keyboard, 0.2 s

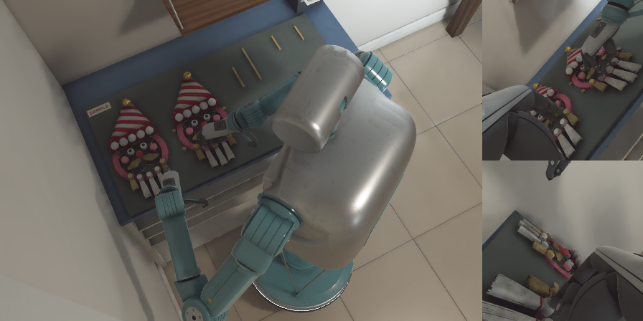R -151 1510 705, -35 94 -5, -93 -35 -11, 0, tips 21 44 80, 17 48 125, 6 43 74. L -223 1391 490, 0 100 0, 29 0 -96, 96, tips 15 12 123, 21 -106 124, 4 -106 125. Base. Camera 1553, -2 92 39, 100 2 0

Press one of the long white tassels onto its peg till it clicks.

R> a2 r6
